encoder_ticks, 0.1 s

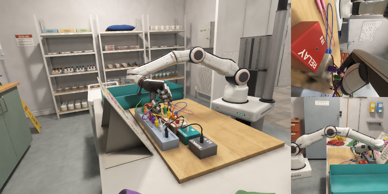R joints 25 57 53 -65 -153 55, 680 -64 85, 36 73 -58, -86 50 10, 10, tips 21 44 176, 22 88 178, 9 63 103, -14 57 94, -30 55 85. Torso joints 390. Base. Camera 1194 536 388, -53 -80 -29, -82 57 -6
2337,2692,2647,1308,307,2676,10,21,44,176,22,88,178,9,63,103,-14,57,94,-30,55,85,390,0,0,2048

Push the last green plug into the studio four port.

2337,2692,2647,1308,306,2677,0,22,52,175,23,80,176,9,62,102,-14,57,91,-30,55,82,390,0,0,2048
